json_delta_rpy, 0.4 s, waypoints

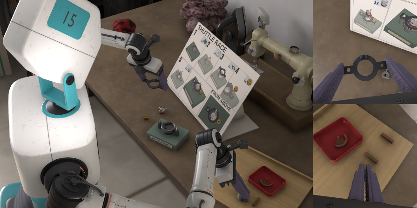R 596 -119 33, 48 -20 -86, -39 -92 0, 4. L 441 436 111, 32 28 -90, 65 -76 0, 96. Camera 71 -966 1189, 20 75 -63, 97 -26 0

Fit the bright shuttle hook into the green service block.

{"right": {"position": {"x": -4.0, "y": 11.4, "z": 48.9}, "rotation": {"roll": 0.0, "pitch": -0.1, "yaw": 9.1}, "grip": 0.00}, "left": {"position": {"x": 0.0, "y": -0.1, "z": 0.2}, "grip": 0.67}}
